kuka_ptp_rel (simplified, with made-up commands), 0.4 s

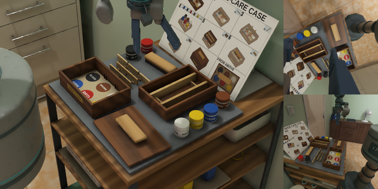R joints 65 27 120 0 33 -65, 224 -417 303, 0 0 -100, 0 100 0, 90. Torso joints 375. Base. Camera -856 -491 1035, 77 5 -64, 7 -100 0

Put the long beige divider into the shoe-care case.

PTP_REL {A1 0.12, A2 -0.04, A3 0.02, A4 0.00, A5 0.01, A6 -0.12}
SET_torso({t1 -34.2})
